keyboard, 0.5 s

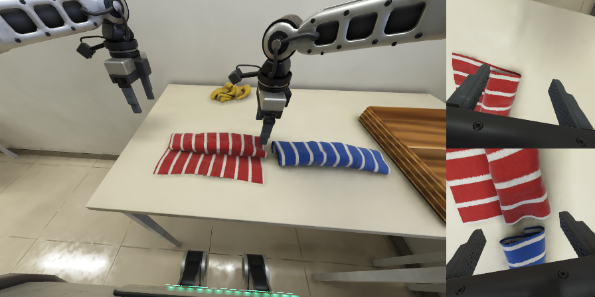R 109 279 326, 0 100 0, 8 0 100, 95. L -239 243 401, -1 100 -9, 8 9 99, 76. Base. Head 3 49. Camera 385, 0 75 66, 100 0 0

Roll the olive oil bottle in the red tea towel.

R> a64 f15 w8
